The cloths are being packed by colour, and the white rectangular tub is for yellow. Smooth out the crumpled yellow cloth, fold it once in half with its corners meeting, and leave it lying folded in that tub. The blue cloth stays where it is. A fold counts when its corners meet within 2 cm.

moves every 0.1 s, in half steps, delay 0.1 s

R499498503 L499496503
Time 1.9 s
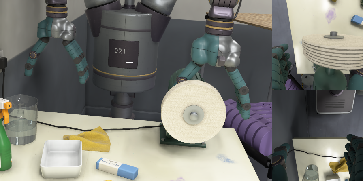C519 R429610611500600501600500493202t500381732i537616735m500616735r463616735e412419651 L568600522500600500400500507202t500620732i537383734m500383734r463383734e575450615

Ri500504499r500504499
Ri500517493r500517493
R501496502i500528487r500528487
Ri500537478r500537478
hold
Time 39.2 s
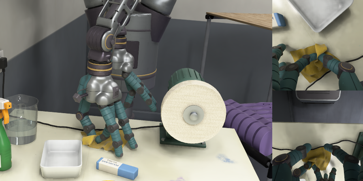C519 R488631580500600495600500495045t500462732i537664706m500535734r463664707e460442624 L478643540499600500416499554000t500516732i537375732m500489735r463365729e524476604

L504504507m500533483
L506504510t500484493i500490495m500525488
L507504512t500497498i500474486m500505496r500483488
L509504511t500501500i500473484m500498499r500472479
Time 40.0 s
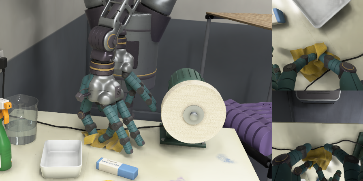C519 R488631580500600495600500495045t500462732i537664706m500535734r463664707e459442624 L479643542499600500416499554007t500519731i537342711m500483734r463345715e524474604

L506504510t500515501i500497497m500486500
L505504509t500511501m500490501r500496496
Lt500515501m500486501r500494494
L501502506t500519501m500483501
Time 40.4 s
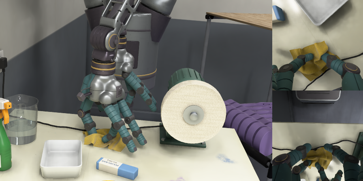C519 R488631580500600495600500495045t500462732i537664706m500535734r463664707e460442624 L480643543499600500416499554028t500529731i537336707m500473734r463342712e525473604

Lt500521500m500479500r500493494
Lt500518500m500482500
Lt500512500r500494494
Lt500495499i500503503m500507499r500499498
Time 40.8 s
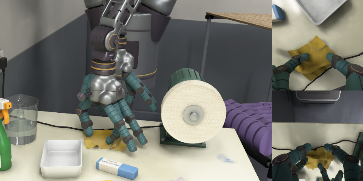C519 R488631580500600495600500495045t500462732i537664706m500535734r463664707e460442624 L480644544499600500416499554067t500550731i537336706m500454733r463337708e525473605

Lt500481497i500509507m500524496r500504504
Lt500473494i500510508m500536491r500507506
Lt500477495i500510508r500509507
Lt500484497i500510507m500518495r500511508
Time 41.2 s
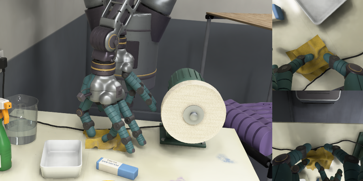C519 R488631580500600495600500495045t500462732i537664706m500535734r463664707e460442624 L480644544499600500416499554022t500531728i537344713m500481728r463344714e525473604

Lt500493500i500510507m500503501r500510508
Lt500499502i500511507m500495505r500509506
Lt500502503i500511507m500491506r500508505
Lt500503503i500511506m500491505r500504502
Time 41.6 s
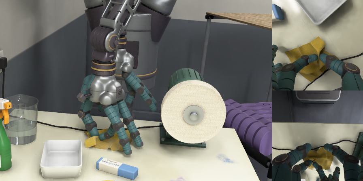C519 R488631580500600495600500495045t500462732i537664706m500535734r463664707e460442624 L480644544499600500416499554007t500522727i537356721m500487728r463358724e525473604

Lt500503503i500511506m500493504r500496497
Lt500503503i500508505m500495503r500489493
Li500499500m500496502r500485490
Lt500503502i500491495r500484489
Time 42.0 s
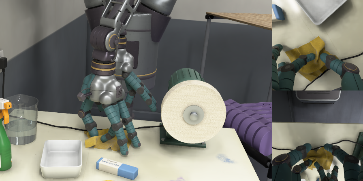C519 R488631580500600495600500495045t500462732i537664706m500535734r463664707e460442624 L480644544499600500416499554016t500524730i537368728m500479733r463362727e525473604

Li500486492r500486490
Li500485491r500487490
L500502500i500489493m500498501r500489491
L499500494500498500500t500506501i500489492m500495501r500494495
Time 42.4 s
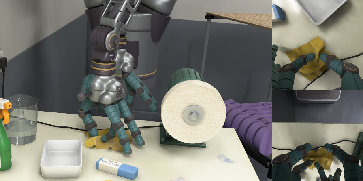C519 R488631580500600495600500495045t500462732i537664706m500535734r463664707e460442624 L480644543499600500416499554018t500524730i537353720m500478733r463348717e525473604

L497500488500496500500t500509502i500487489m500492502r500488490
L495500484499494498500t500511501i500487489m500490501
L495502484499494498500t500508501m500493501r500489490
L494502482t500510501m500490501r500496496
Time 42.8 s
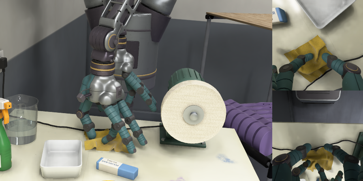C519 R488631580500600495600500495045t500462732i537664706m500535734r463664707e460442624 L480643541499600500414499552032t500532731i537339708m500471734r463338709e524475604

L497502483500496500500t500508501m500492501
L496502481500494500500t500510501m500490501
L497502483500494500500t500509501m500490501
L496502481498494501500t500508501m500491501
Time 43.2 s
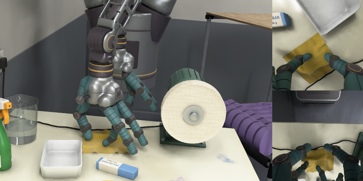C519 R488631580500600495600500495045t500462732i537664706m500535734r463664707e460442624 L479643537500600501413499549048t500540732i537336706m500464734r463336707e524478604

L496502481497494499500t500508500m500490500
L497502483499494498500
L496502486500496500500t500505500
L497502488498496501500t500498500i500501501m500503500r500501501
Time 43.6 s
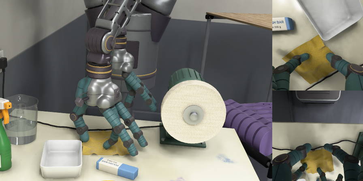C519 R488631580500600495600500495045t500462732i537664706m500535734r463664707e460442624 L478643533500600501411500545062t500547732i537336706m500456734r463336707e522481603

R500498496t500494500m500505500 L499494494t500489498i500504504m500515498r500507506
R500500484500498500500t500488500m500511500 L497480499t500481496i500508506m500526494r500510508
R496504470500494500500t500484500m500516500 L503466501500494500500t500487497i500506505m500518495r500508506e507490500
R496508456500490500500t500481500m500518500 L512458500500484500500t500506500i500500501m500494500r500499500e512484500
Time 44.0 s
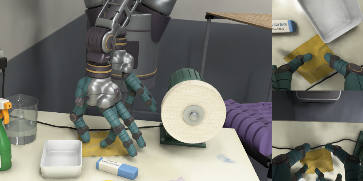C519 R488631578500600495600500496058t500456732i537664706m500542735r463664707e459443623 L478641531499600500410499544033t500536730i537342711m500474730r463343713e522481603

R493510451500486500500t500481500m500518500 L524462498502472499500t500527503i500494496m500467505r500493494
R492510449497484499500 L532474495504460500500t500532503i500494495m500461505r500492493
R492508454497484499500 L535482493506454499500
R493508460497486499500 L535486493503456498500
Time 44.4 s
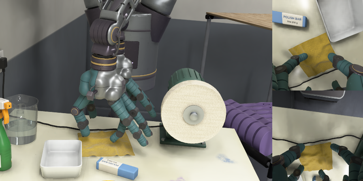C519 R486634568500600495600501506096t500437732i537664706m500561735r463664707e453449619 L483635530499600501402499522083t500557732i537337708m500445734r463338708e524475604

R494506473497490499500 L524490498503468498500
R497500488 L512492500r500499500
hold
hold
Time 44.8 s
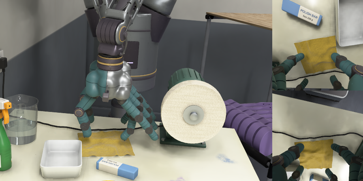C519 R485635563500600495599500512099t500435732i537664706m500562735r463664706e449454617 L487634530500600504400499503099t500565732i537336707m500438734r463335706e525475604

hold
R501496502500500500500
hold
hold
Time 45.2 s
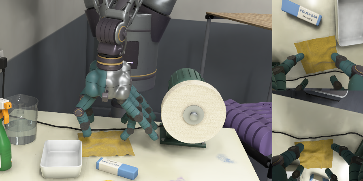C519 R486635563500600495599500512099t500435732i537664706m500562735r463664706e449453617 L487634530500600504400500504099t500565732i537336707m500438734r463336707e525475604

L501498502
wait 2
L501496502
hold
R500498500t500503500m500497500 Lt500497500m500503500
R499500498t500508500m500492500 L502498499500496500500t500492500m500508500
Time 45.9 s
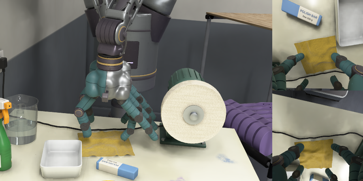C519 R486635563500600495599500512099t500435732i537664706m500562735r463664706e449453617 L487634529500600504400500504099t500565732i537336707m500438734r463336707e525475604

R495502496500498500500t500512500m500488500 L502500496500494500500t500488500m500512500
R493504492500496500500t500512500m500488500 L503504494500490500500t500488500m500512500
R491504489500496500500t500512500m500488500 L505504493500488500500t500488500m500512500
R493504488500496500500t500512500m500488500 L505504493501488502500t500488500m500512500
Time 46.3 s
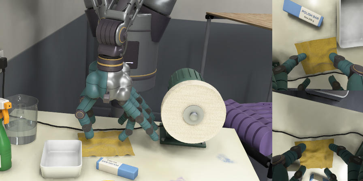C519 R485636562500600495599500513080t500444732i537664706m500552735r463664706e448455616 L487635528500600504400500500079t500556732i537336707m500448734r463336707e525477604

R491504489500496500500t500512500m500488500 L506502490500490500500t500488500m500512500
R491506489499496498500t500502500m500499500 L506506490500490500500t500498500m500501500
R491506489497496499500t500507498i500496503m500491498r500497503 L504506491500488500500t500494498i500503503m500508498r500502502
R493504488497496499500t500503500i500500501m500498500r500501500 L507506492500488500500t500497500i500499500m500502500r500501500
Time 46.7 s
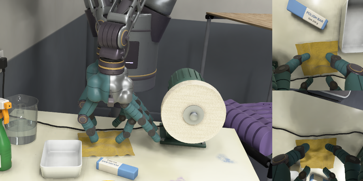C519 R483638559501600495599500516055t500456732i537664706m500540735r463664706e445458615 L488636526499600505400500492055t500544732i537336707m500460734r463336707e525480603

R494506490498496501500t500505500m500495500 L505506493500490500500t500495500m500504501r500500499
R495516491t500504501 L505514493500492500500i500499499m500502501r500499498
R498526497500498500500t500504499i500499501m500493499r500498501 L502526499m500504499r500499499
R500530500t500512497i500491508m500482495r500494505 L503530501t500489497i500504503m500517495r500504504
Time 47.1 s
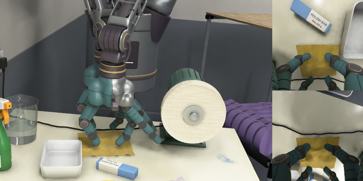C519 R482641556501600495598500519047t500460732i537664707m500536734r463665706e444462613 L489640524499600506401500484048t500540732i537337708m500463735r463337707e524485602

R500522500t500503499i500500501m500497499r500499500 L501524502498500501500t500498500i500498498m500503500r500499500
R499512503t500499501i500502498m500505502r500502498 L501510502t500493498i500500499m500509498r500505505
Lt500504502i500494494m500491503r500498498
Rt500494502m500506502 Lt500505502i500494494m500493502
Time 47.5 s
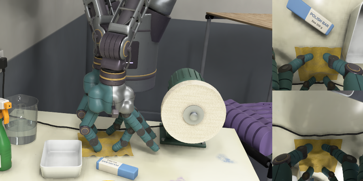C519 R481645556501600495598500519034t500467730i537661709m500529733r463662708e445464612 L489644524498600505401499484034t500534730i537342712m500472733r463337708e525487601

Rt500494502m500506501 Lt500506502i500489490
Rt500493503m500507502 Lt500506502m500495501
Rt500492503m500508502 Li500493494m500495501
R499502503500500500500m500507502 Lt500505502i500494495
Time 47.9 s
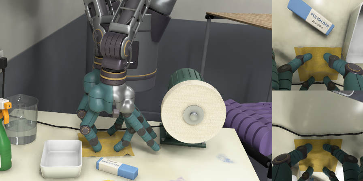C519 R482645556501600495598500520038t500466731i537664707m500532734r463663707e445464612 L489643524498600505401499483040t500536731i537340710m500468734r463336707e525487601

Rt500500501m500499501 Lt500499501i500497497m500501501
Rt500503501m500497501 Lt500497501m500503501
Rt500504501 Lt500496501
Rt500505500m500496500 Lt500495500m500504500
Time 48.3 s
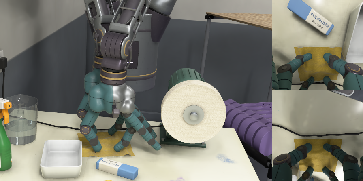C519 R482645556500600494598501519038t500465732i537664706m500532734r463663707e446464612 L489643524498600505401499483040t500536732i537338709m500468734r463336707e525487601

Rt500505500m500495500 Lt500495500m500504500
Rt500506500m500495500 Lt500495500m500504500
Rm500495500 L503506505t500495500m500504500
Rt500505500m500495500 Lt500495500m500504500
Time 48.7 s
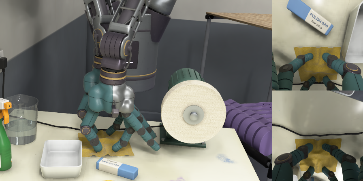C519 R481644556500600494598501519029t500470732i537664706m500527734r463663707e446464612 L489643523498600505401499484030t500531732i537339710m500472734r463336707e525487601

Rt500505500m500495500 Lt500495500m500504500
Rt500505500m500495500 Lt500496500m500504500
Rt500505500m500495500 Lt500496500m500504500
Rt500505500m500495500 Lt500496501m500504501
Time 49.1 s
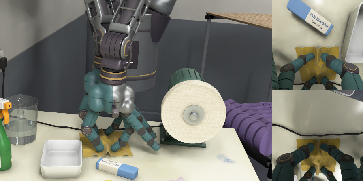C519 R481644556500600494598501520018t500475732i537664706m500521734r463663707e446464612 L489643523498600505401499483019t500525731i537339710m500478734r463336707e525487601

Rt500505500m500495500
Rt500505500m500495500 Lt500496501m500504501
Rt500505500m500495500 Lt500495500m500505500
Rt500505500m500495500 Lt500495500m500505500
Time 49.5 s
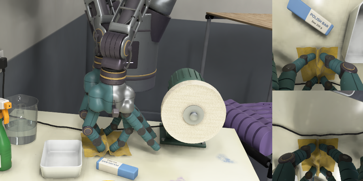C519 R481644556500600494598501520009t500479732i537664706m500516734r463663707e446464612 L489643523498600504401499483012t500522732i537339710m500481735r463336707e525487601

Rt500504500m500495500 Lt500495500m500505500
Rt500504500m500495500 Lt500496500m500505500
Rt500504500m500495500 Lt500496500m500505500
Rt500505500m500494500 Lt500501500m500505500
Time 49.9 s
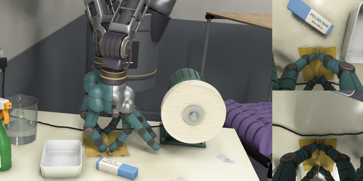C519 R481644556500600494598501520000t500483732i537664706m500511735r463663707e446464612 L489643523498600505401499483000t500516731i537339710m500487735r463336707e525487601

Rt500501500m500497499 Lt500501500m500501499
Rt500505498i500497503m500493497r500497503 Lt500497499i500498498m500505498r500503503
Rt500508497i500490508m500489495r500492507 Lt500494498i500504503m500508496r500509508
Ri500490508r500490508 Li500510508r500510508
Ri500490508r500490508 Li500511509r500510508
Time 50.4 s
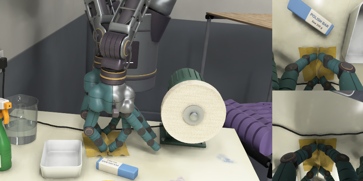C519 R481644556500600494598501520000t500483732i537661709m500511735r463661709e446464612 L489643523498600505401499483000t500516731i537342712m500488734r463339709e525487601

Ri500490507r500490508 Li500508506r500510508
Ri500490507r500490507 Li500505503r500510507
Ri500489507r500489507 Lr500511507
Ri500489507r500489507 Li500503502r500511507
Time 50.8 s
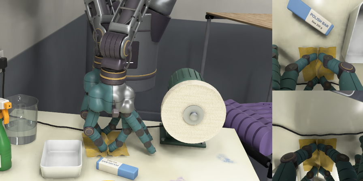C519 R481644556500600494598501520000t500483732i537648719m500511735r463649719e446464612 L489643523498600505401499483000t500516731i537355722m500488734r463351719e525487601

Rt500508497i500489506m500488495r500489506 Lt500494498i500506504m500509496r500511506
R502500503t500514495i500490506m500479491r500490506 L501500506t500488495i500503502m500518492r500509505
R502494503t500521491m500469484 L501492506t500481492i500500499m500529486
R501482502t500524489i500494504m500465481r500494503 L501480509t500478490i500500499m500533483r500506503
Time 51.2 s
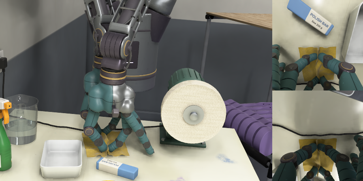C519 R481644556500600494598501520000t500483732i537635726m500510735r463635727e446464612 L489643524498600505401499483000t500516731i537360726m500488734r463365727e525487601

R501468502i500494503r500494503 L500466507i500503501r500507503
R501460502i500494503r500494503 L500458507i500509505r500507503
R500464500i500495502r500495502 L500462504i500510505r500505502e504492500
R502476499 L500478504i500509505e503504498
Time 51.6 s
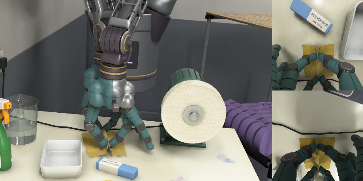C519 R482640556501600494598501520000t500484732i537628731m500510735r463628730e444460614 L489638524498600504401499483000t500516731i537363726m500488734r463372730e525482602

Ri500498501 Li500507503r500502501e502514496
Rr500499500 L501496502i500506502
Ri500499500
Ri500499500 Li500502501
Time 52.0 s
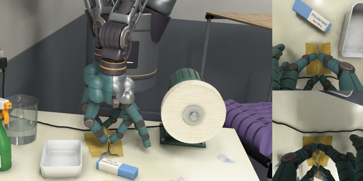C519 R482637555501600495598500520000t500484732i537625732m500510735r463625732e443459614 L489636525499600505401499484000t500516731i537374731m500488734r463375732e526480602

hold
hold
L501498502e506520494
Le514522492
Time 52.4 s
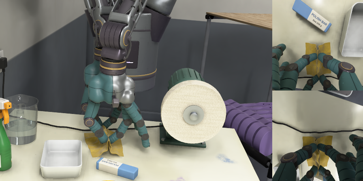C519 R482637555501600495598500519000t500484732i537624732m500510735r463624732e443459614 L489636525499600505401499484000t500516731i537375732m500488734r463375732e526480602

Le523522491
R499494503 L499494503e523520491
R497484502 L495486503e513514495
R492470502 L492474502
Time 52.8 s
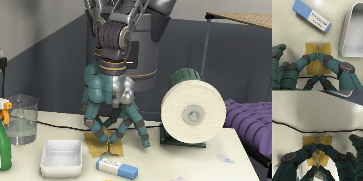C519 R482637555501600495598500519000t500484732i537624732m500510735r463624732e443458615 L489636525499600505401500484000t500516731i537376732m500488734r463375732e530481601

R485450502 L485454502
R479436503 L479440503
R474426494497500502500 L473430497497502499500
R472426488495502503500 L470430487493504500500
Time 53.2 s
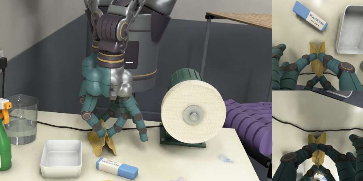C519 R479629555501600494598500520000t500484732i537624732m500510735r463624732e440452618 L486628525499600505401499483000t500516731i537376732m500488734r463375732e529477603

R474434476490502506500 L470434476488506500500
R478442462486502508500 L475442461486506499500
R489454449482502513500 L482456448481508499500
R494468437478502515500 L489470437478510501500
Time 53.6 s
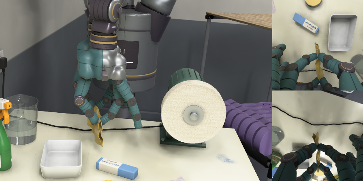C519 R474615550498599487598504518000t500484732i537624732m500510735r463624732e439442624 L480616520499600497401499487000t500516731i537376732m500488734r463375732e526469606

R501484430475500517500 L491486432473510502500e497506499
R502496427472500519500 L495494427471510503500e498512497
R504502426472498519500 L494504430471510503500e495518496
R506508430473498518500 L498510432472510504500
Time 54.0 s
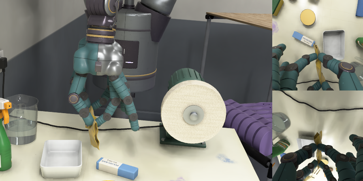C519 R472612536488595472597517516000t500484732i537624732m500510735r463624732e455440624 L478612505498598482400497494000t500516731i537376732m500488734r463375732e525468606

R503516438477498513500 L497518439477508504500
R505520449483498510500 L500522447480506502500
R502518464488498507500 L500522463
R503512477491498505500 L500514479491502501500
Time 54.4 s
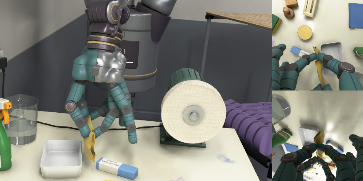C519 R472615522481589459595527514000t500484732i537624732m500510735r463624732e475446623 L477616491495595468400495501000t500516731i537376732m500488734r463375732e524473605

R501504490 L500504493494500501500
R502498499
hold
hold
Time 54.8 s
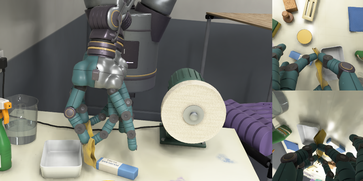C519 R473617518479588456595529513000t500484732i537624732m500510735r463624732e481450623 L477618488494593465400494502000t500516731i537376732m500488734r463375732e523475604

L501498502
hold
hold
hold
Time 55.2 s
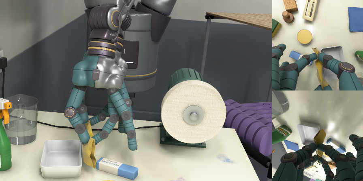C519 R472617518479587456595529513000t500484732i537624732m500510735r463624732e481450623 L478618488494593464400494502000t500516731i537376732m500488734r463375732e523475604

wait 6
L499496503
Le516522491
Le529528486
R499498503 Le538530485
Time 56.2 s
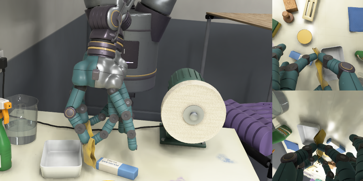C519 R472617518479587456595529513000t500484732i537624732m500510735r463624732e482450623 L477618488494593464400494502000t500516731i537376732m500488734r463375732e524476604

Le538532485
L499498503e536534486
R499496503 Le539536487
Le539538487
